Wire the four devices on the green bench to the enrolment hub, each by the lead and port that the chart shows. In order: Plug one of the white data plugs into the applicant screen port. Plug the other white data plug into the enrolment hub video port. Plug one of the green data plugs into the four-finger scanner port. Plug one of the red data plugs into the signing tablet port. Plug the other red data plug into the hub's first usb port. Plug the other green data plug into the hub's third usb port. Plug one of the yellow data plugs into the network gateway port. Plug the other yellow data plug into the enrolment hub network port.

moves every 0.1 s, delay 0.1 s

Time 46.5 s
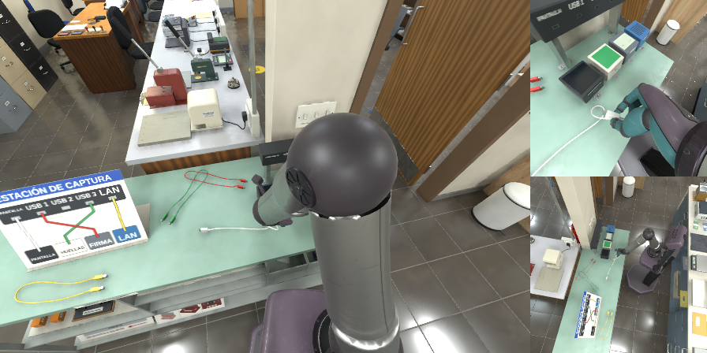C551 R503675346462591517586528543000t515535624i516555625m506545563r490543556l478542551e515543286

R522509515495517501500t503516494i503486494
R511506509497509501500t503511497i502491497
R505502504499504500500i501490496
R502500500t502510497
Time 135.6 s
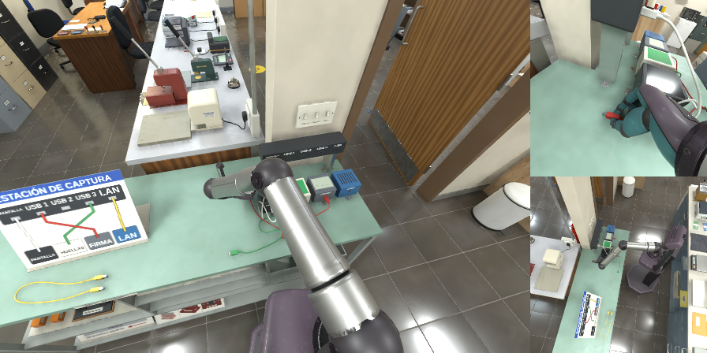C551 R475709397497591540598495518000t516535624i517555626m506544567r490540559l479540554e502604332

R501481495t502516494i502484493m500500497l500501498
R499470486m500501498r500501499
R497466471l500501499
R495465455
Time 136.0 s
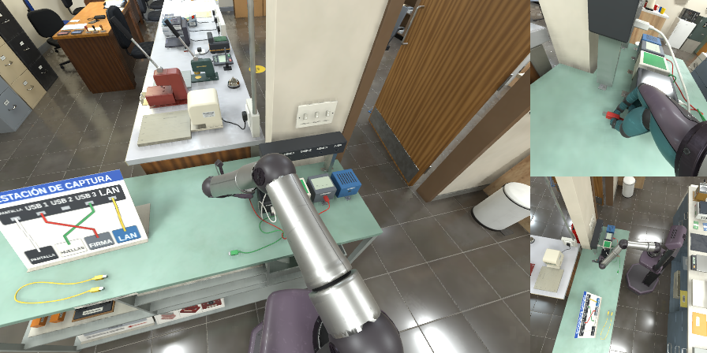C551 R475703395497591540598495518000t516535624i516555625m506545563r490541557l478541551e503599331

R493465444r499502499
R496464438t503520493i504481492
R501465436t503523491i504477490
R514466439t503527488i505474487
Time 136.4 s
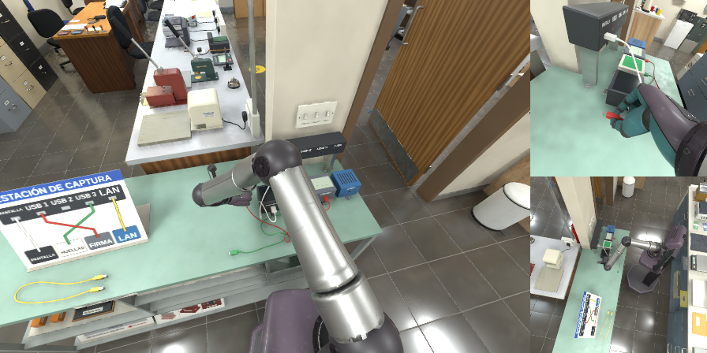C551 R473691377497591541598496518000t516536624i516555625m506545563r490543556l478542551e504585326

R531468445t504529486i506471484
R545470452t505532484i506468481
R553472455t505534483i507467480
R556473457500499502500
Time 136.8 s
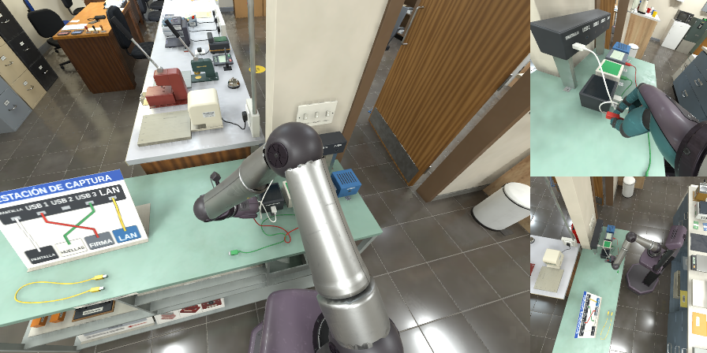C551 R483680359497591541598496518000t516536624i517554625m506545563r490543556l478542551e510569319

R557473458502497507500
R554476465503496516500
R548481477504496526500
R541486490503499534500
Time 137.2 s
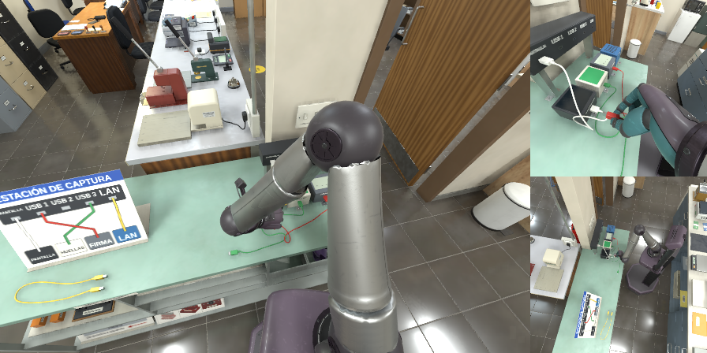C551 R501671346485589543597506522000t516536624i516554625m506545563r490543556l478542551e524552307

R536490502502503537500
R533492511499507538500
R531494519498510538500
R528495525496511536500
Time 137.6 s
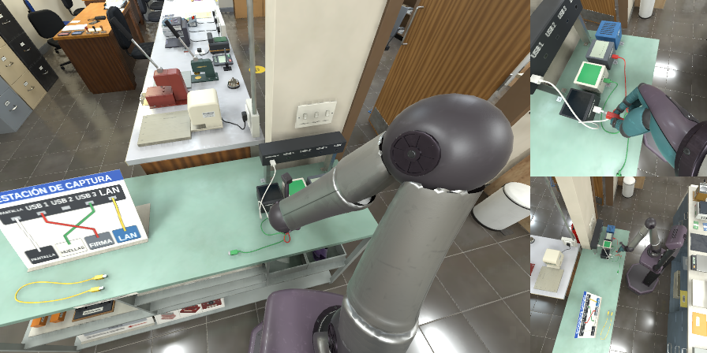C551 R512668348451574546587546518000t516536624i516554625m506545563r490543556l478542551e541541292

R524497527496510533500e520501498
R521498529496508530500e504504507
R520500535495505531500e500509520
R521500543493503534500t506533483i507468481e513518534
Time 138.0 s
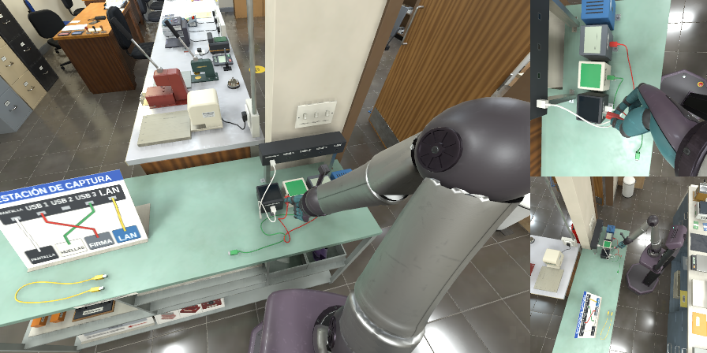C551 R519666358431554549564577506000t516536624i516554625m506545563r490543556l478542551e549540289

R522503553491498537500t506532484i507469482e528531549
R523506560490493537500t506534483i507467481
R521508564490486533500
R517510565491480528500
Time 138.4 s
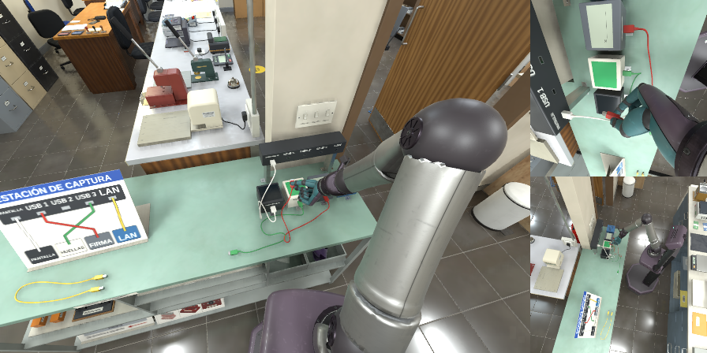C551 R524666376413525543527596498000t516536624i516554625m506545563r490543556l478542551e555549303

R511510559493479521500
R505510551495482515500
R500507541497488509500
R496504533
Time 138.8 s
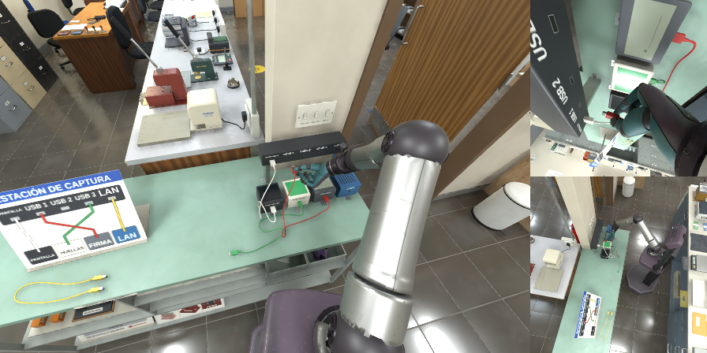C551 R527669395402506520505600492000t516536624i516554625m506545563r490543556l478542551e564571322

R495501523
hold
Rt505530486i506470484
R500500500t504522491i504478489m500500499l500500499
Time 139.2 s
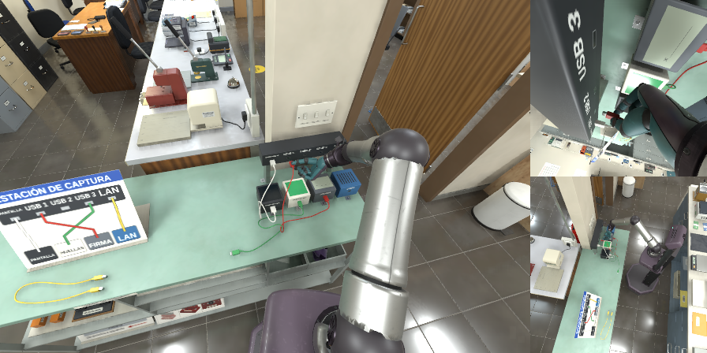C551 R526670403402504517503600492000t516536624i516554626m506545563r490543556l478542551e564580328

Rt503515495i503485494r500501499
Rr500500499
Ri502484493l501500500
R500499499
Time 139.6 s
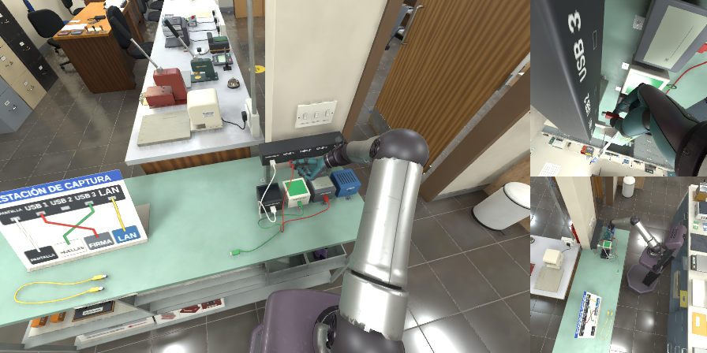C551 R526670403402504517502600492000t517535624i518555626m506545562r490543555l478542550e564580329

hold
hold
R499499503499497501500
R498499507497495502500
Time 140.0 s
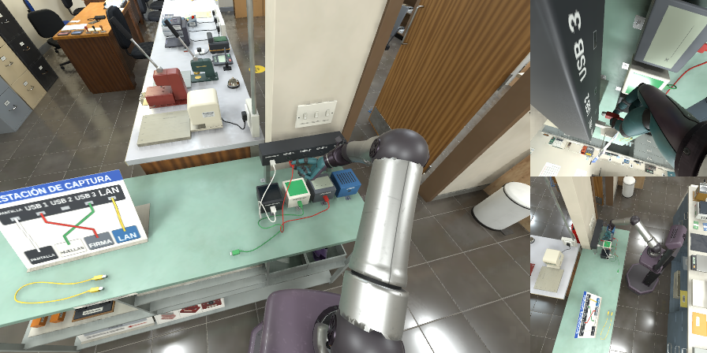C551 R526670403402504517502600492000t517535624i518555626m506545562r490543555l478542550e564580329

R497499509
R498499507
R499499504500499500500
R499499502
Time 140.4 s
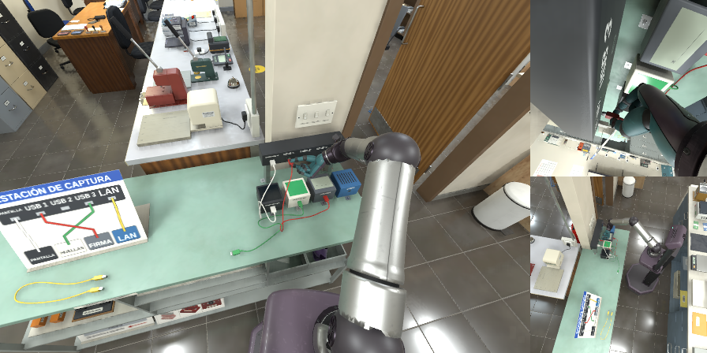C551 R525670406401503513501599489000t517535624i518555626m506545562r490543555l478542550e563584331

Rt503516494m500500501r500500501l500500501
R500499501
R501498501
R501498501
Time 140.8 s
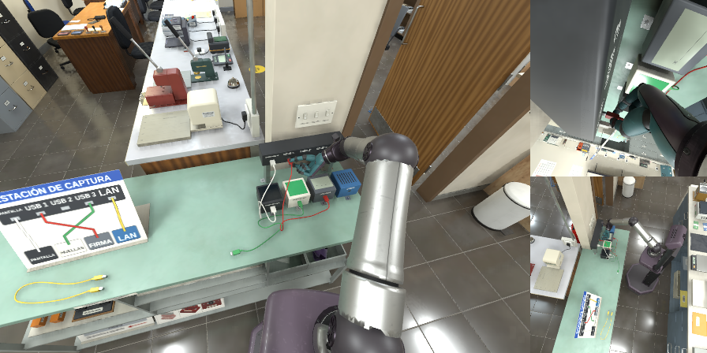C551 R525670407401503512502599489000t517536624i518555626m506545563r490543556l478542551e563585332

R501498501
R500499502t504517493i502482492
R499499503t504521492i502478490
R498498504t504524490i501473487
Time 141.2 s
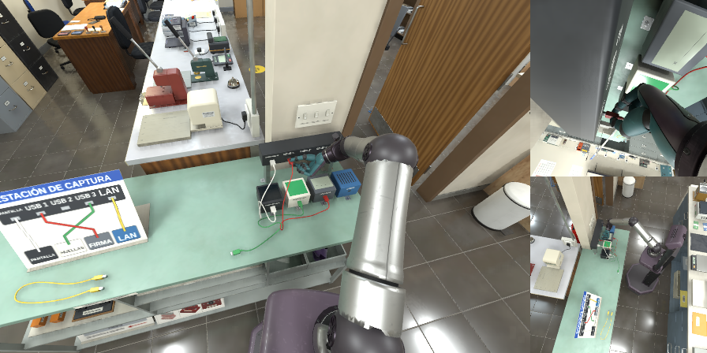C551 R525670407401503512502599489000t518537623i524555626m506545563r490543556l478542551e563585332

Rt505526488i499470483
R498498501t507529486i504468482
Rt509533483i507466480
hold
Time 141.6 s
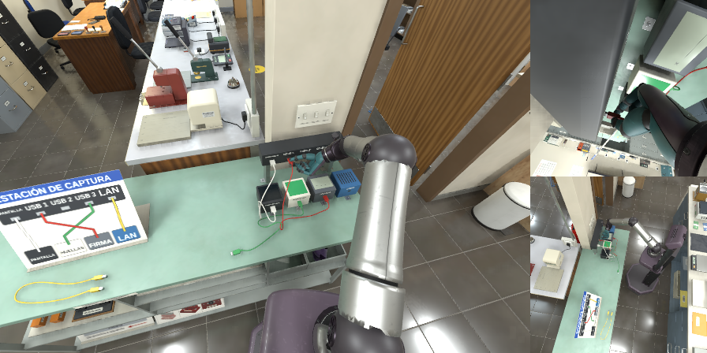C551 R524669408401503512502599489000t515537623i516555626m506545563r490543556l478542551e562586332

hold
R498499501
R497499502
R495498505i508465479
R494497507
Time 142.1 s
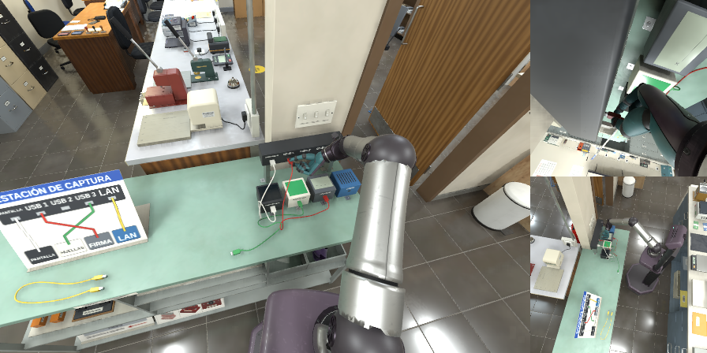C551 R524669409401503512502599489000t514537623i516555626m506545563r490543556l478542551e562586333

R493496509t510533482
R493496510
R492496508
Rt506532483i508464478
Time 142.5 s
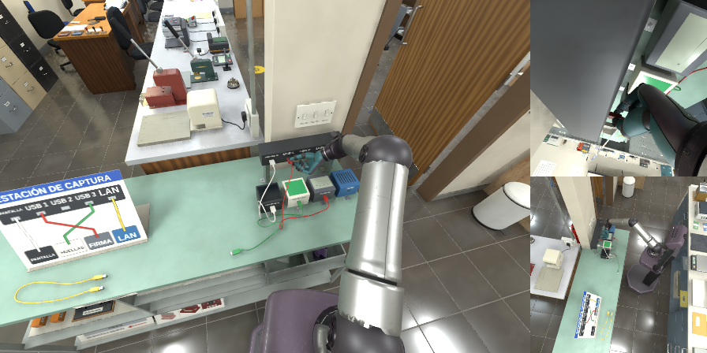C551 R524669410401503512502599488000t513538623i516556626m506545563r490543556l478542551e561587334

hold
hold
hold
R496495501t506524489i506471485
R496495498t502509497i502489496
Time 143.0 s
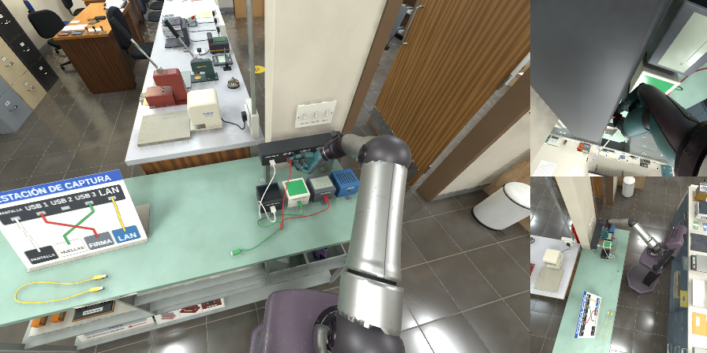C551 R523669411401504512502599488000t512539622i516556626m506545563r490543556l478542551e561588334

R497496496t500499500i500501500
R497496494t500496500i500502500
Rt500494500i500503499
R499497495t501492501i499504499m500498503r500498503l501498503
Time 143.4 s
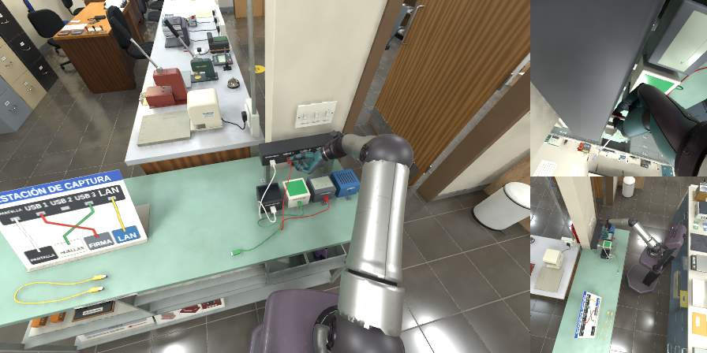C551 R523669409401503512502599489000t512538622i516560626m506545563r490543556l478542551e561586332

Rt502495502m500499503r500499503l501497504
R503497498i499502499m500499507r500498506l500499503
R509497497t502500501i500500499m500500505r500500504l500500502
R516497495i500499500r500500504l500500502
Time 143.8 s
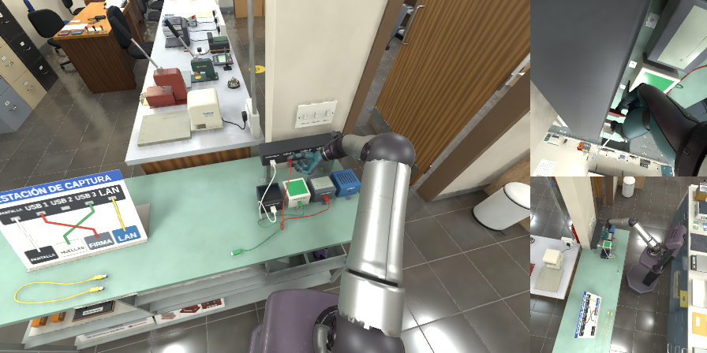C551 R523668409401503512501599489009t514530624i515565625m506543569r490541561l478540555e562585332

R522496491t501500500m500500502r500500502
R524495487i500497500m500500502r500500502l500500502
R521494485m500500502r500500502
R515495485m500500502l501500502
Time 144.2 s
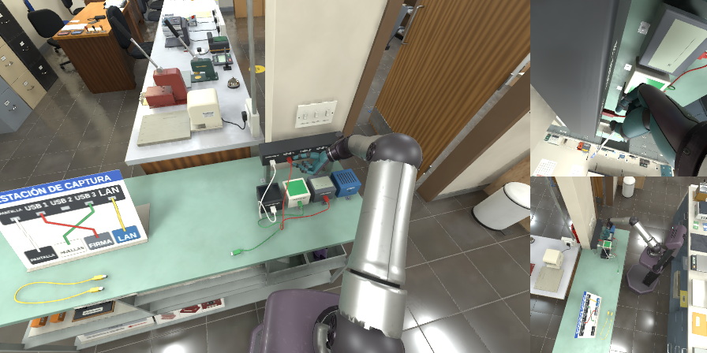C551 R529667407401503512501599489008t515531624i515564625m507543571r490541564l478540557e565584330

R508495490m500500502r500499501
Rm500500502
Rl500499501
hold
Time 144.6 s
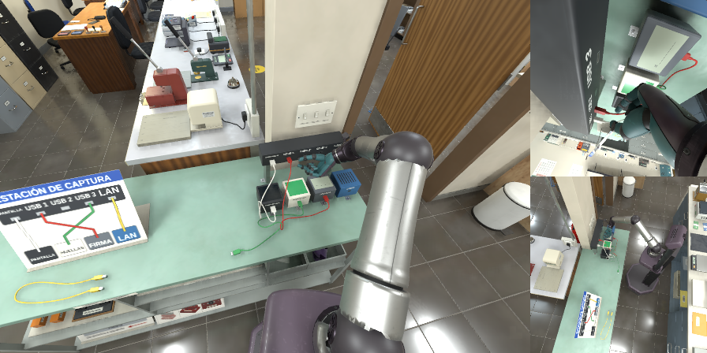C551 R533666403401503512502599489008t515531624i515563625m507543574r490540566l478539559e567581329

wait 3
R500500498
hold
hold
R500499499
hold
hold
R502494487501498495500t500495500i500505500
R503489473502496489500
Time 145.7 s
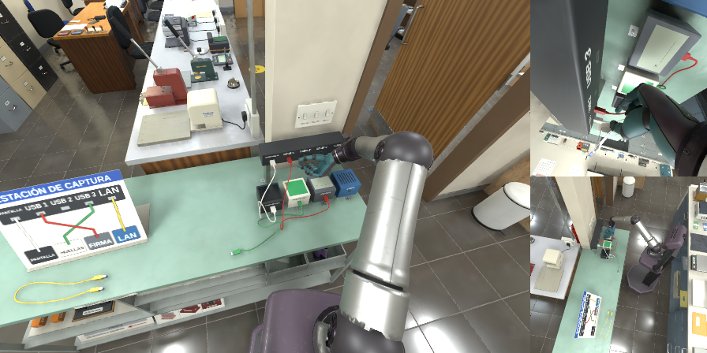C551 R533666403401503512502599489008t515531624i515563625m507543574r490540566l478539559e566581329

R503483455504492481500
R499481442506489475500
R492481435509485472500
R484484433511482470500
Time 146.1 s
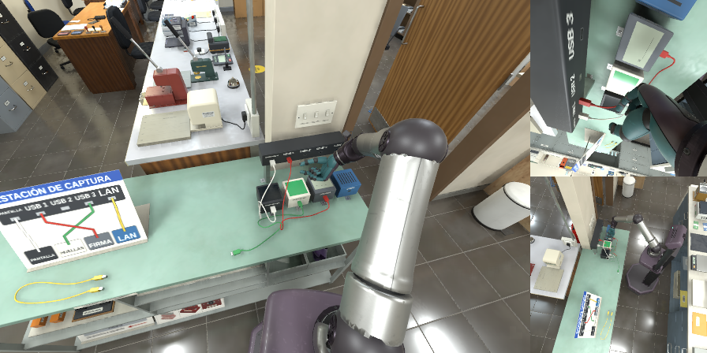C551 R534662391402520506520598494015t515526624i515568625m507543574r490540566l478539559e561567321

R476489435513480471500
R469495438515478472500
R463500442516476475500
R459504445517474476500
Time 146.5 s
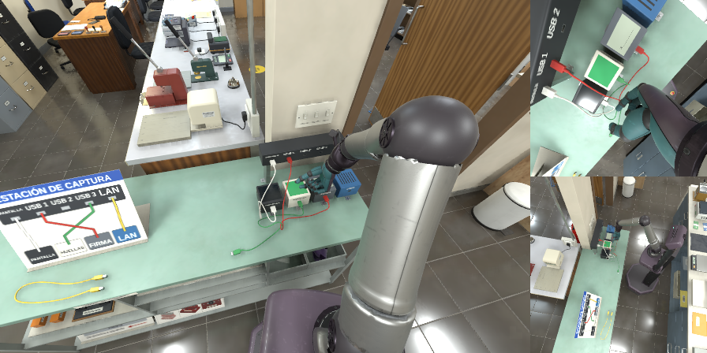C551 R528659368415552491550585516015t515526624i515568625m507543574r490540566l478539559e547547303

R456509450518473479500
R454512453519472482500
R453517457520471485500
R452520460520470487500
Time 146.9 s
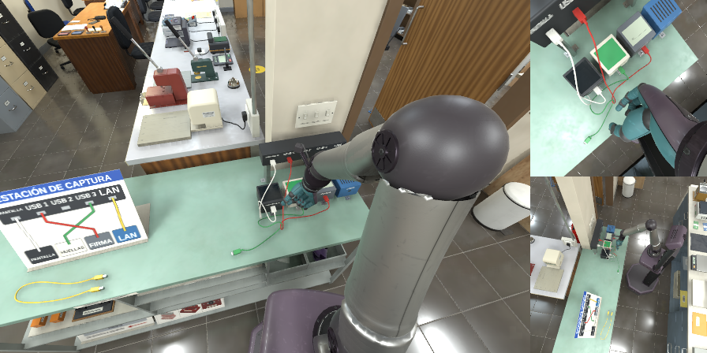C551 R514663351436574482559564549015t515526624i515568625m507543574r490540566l478539559e537539288

R452524464520470490500
R452527467520469492500
R454531471520469495500
R456534474520468497500
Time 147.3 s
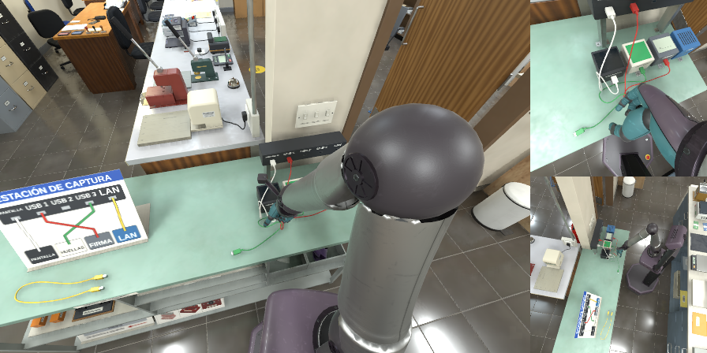C551 R498671338454587481543541581015t515526624i515568625m507543574r490540566l478539559e526539284

R460538479520468499500
R463540482520468501500
R469541487518469503500
R475540491516472505500
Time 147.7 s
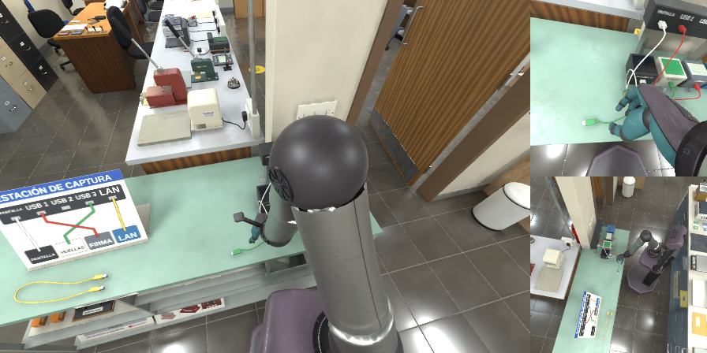C551 R484684331462592486509519598015t515526624i515568625m507543574r490540566l478539559e509547291

R482533495512478505500
R489525497509484504500
R494514499505490503500
R498507499
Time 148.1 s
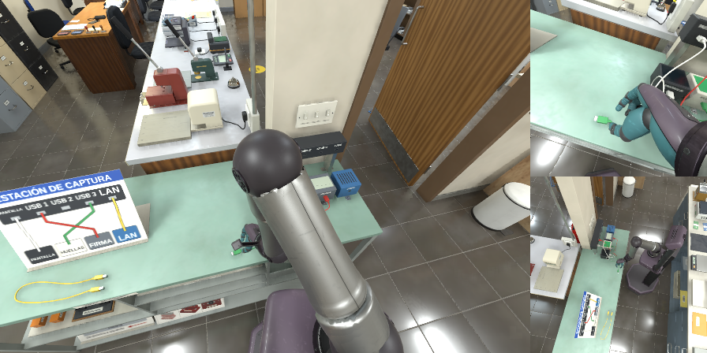C551 R477696328462592489480503598015t515526624i515568625m507543574r490540566l478539559e498562304

hold
hold
hold
hold
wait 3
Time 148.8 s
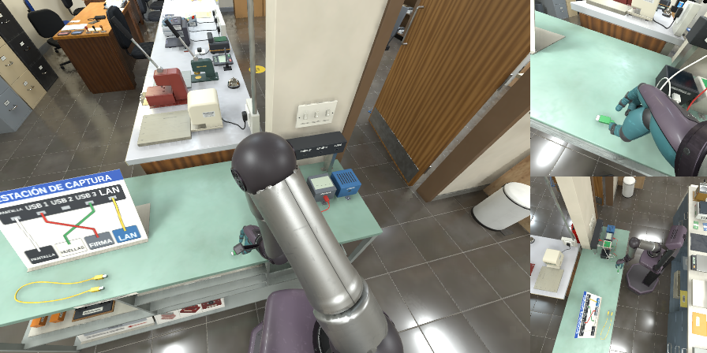C551 R476698328461591489475501597015t515526624i515568625m507543574r490540566l478539559e497565307

R502499500
hold
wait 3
R495509499501495500500
R490518499501490500500
